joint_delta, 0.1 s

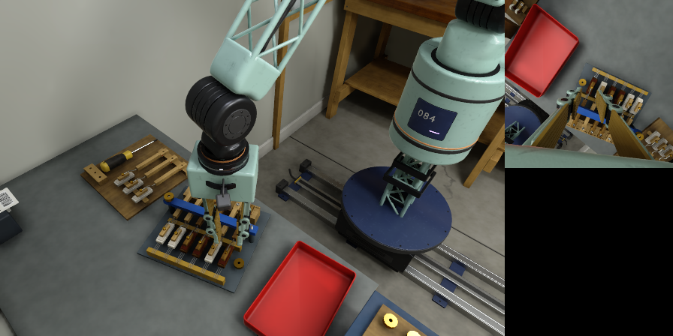R joints 11 54 86 0 41 -46, 906 -171 122, 0 0 -100, 58 -82 0, 38. Torso joints 148. Base. Camera 1205 156 785, -53 -46 -72, -66 75 1

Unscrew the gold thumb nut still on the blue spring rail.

R511501494499505669503
